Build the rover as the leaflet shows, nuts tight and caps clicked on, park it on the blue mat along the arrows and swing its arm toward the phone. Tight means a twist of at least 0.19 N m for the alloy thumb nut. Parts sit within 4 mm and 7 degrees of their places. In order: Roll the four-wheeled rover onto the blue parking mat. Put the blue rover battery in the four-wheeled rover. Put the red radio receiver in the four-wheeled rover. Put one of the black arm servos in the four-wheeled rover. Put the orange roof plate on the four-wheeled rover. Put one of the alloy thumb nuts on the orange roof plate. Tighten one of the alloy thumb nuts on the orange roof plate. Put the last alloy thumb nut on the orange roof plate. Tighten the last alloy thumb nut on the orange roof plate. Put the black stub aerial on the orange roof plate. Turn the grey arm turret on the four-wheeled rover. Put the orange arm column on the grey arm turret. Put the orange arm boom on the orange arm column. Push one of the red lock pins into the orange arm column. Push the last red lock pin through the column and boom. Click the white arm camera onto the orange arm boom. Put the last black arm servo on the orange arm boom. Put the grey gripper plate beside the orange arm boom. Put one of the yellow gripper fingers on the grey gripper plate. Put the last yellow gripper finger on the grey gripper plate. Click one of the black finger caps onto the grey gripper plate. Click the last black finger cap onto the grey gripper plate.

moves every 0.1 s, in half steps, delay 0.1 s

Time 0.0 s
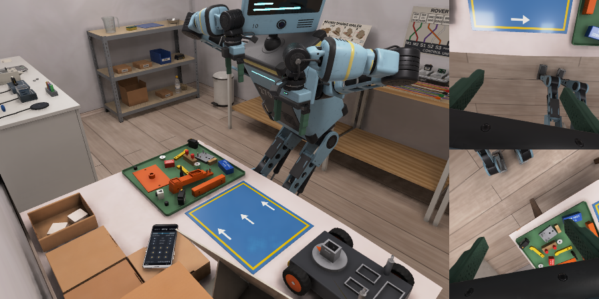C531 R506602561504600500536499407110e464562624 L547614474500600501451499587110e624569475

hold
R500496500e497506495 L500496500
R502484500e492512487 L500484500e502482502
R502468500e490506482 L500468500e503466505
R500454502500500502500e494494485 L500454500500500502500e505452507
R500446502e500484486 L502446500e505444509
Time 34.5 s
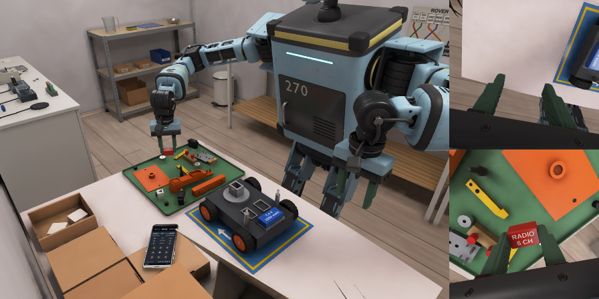C531 R442659514499600500400499491039e464588586 L569619391500600500435500576055e645569381

R583472417500528498500
R590480410500528498500
R590482410500528500500
R590484410500528500500e489518409
R590484410500530500500e494516402
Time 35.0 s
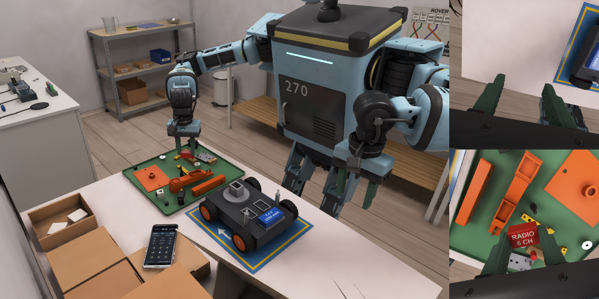C531 R465652492499600500401499516039e460594566 L569619390500600500435500576055e645569381

R592484411500528498500e501518397
R592484411498528498500
R590484410498528500500
R590482410500528500500
R590484410500530500500
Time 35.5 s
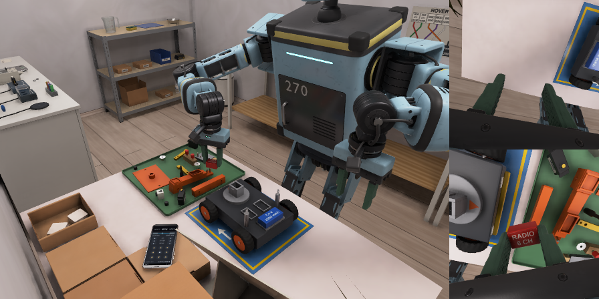C531 R487648470499600500408499539039e462598543 L569619390500600500435500576055e645569381

R590484408500530500500
R590484410498528500500
R590484412498528500500
R583494419500528500500
R571508430500526500500
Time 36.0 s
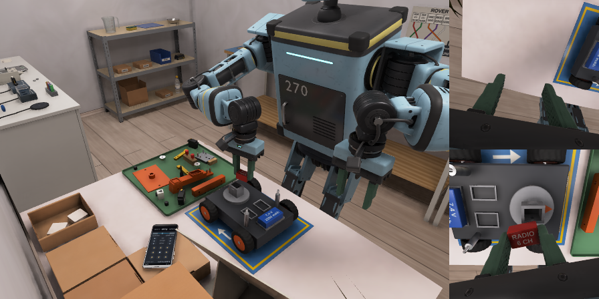C531 R512644446499600500422500563039e475600513 L569619390500600500435500576055e645569381

R547534454498522500500
R524552477498518500500
R505556493498514500500
R500548498500508500500
R500536500500504500500
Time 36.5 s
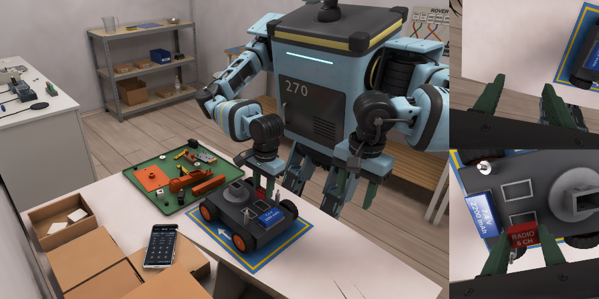C531 R523653435499600500436500577039e486604503 L569619390500600500435500576055e645569381

R500522500
R498510500
hold
R500500502
hold
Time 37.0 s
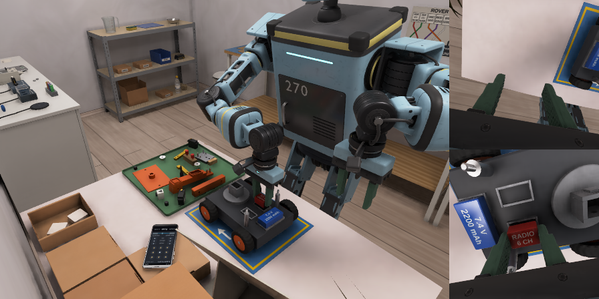C531 R523658435499600500437500578039e487606503 L569619390500600500435500576055e645569381

hold
R502502500
R502504500
R502510500
R500514500
R500516500
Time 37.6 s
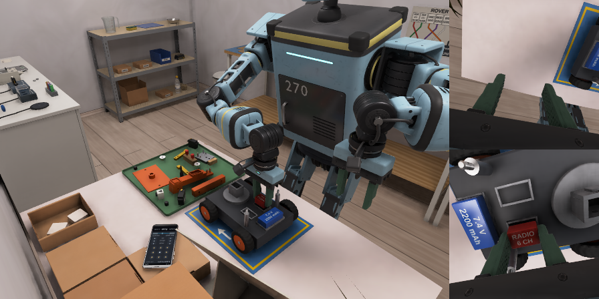C531 R523659436499600500437500578039e487607504 L569619390500600500435500576055e645569381

R500516500
hold
hold
R500502500500500500510
hold
